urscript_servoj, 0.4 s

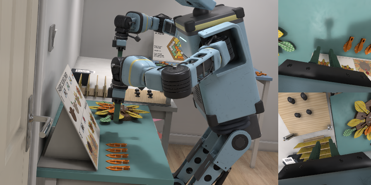R joints 122 73 -98 121 -86 90 -132, 404 -355 202, 0 0 -100, 1 100 0, 28. L joints 85 55 -76 118 73 -89 56, 421 249 81, 1 -1 -100, 9 100 -1, 29. Torso joints 450. Base. Camera 513 1969 587, -10 -97 -22, -99 7 11
servoj([2.1312, 1.2713, -1.7085, 2.1034, -1.5006, 1.5793, -2.3077]) # right
rq_move(189) # right
servoj([1.4847, 0.9547, -1.3257, 2.0610, 1.2689, -1.5610, 0.9823]) # left
rq_move(189) # left
set_torso([0.450])
set_base([0.000, 0.000, 0.0000])

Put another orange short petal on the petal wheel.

servoj([2.1346, 1.2713, -1.7063, 2.1032, -1.4989, 1.5827, -2.3077]) # right
servoj([1.4432, 1.2088, -1.3373, 2.0295, 1.2976, -1.4267, 0.8010]) # left
set_torso([0.449])
set_base([0.000, 0.000, -0.0001])
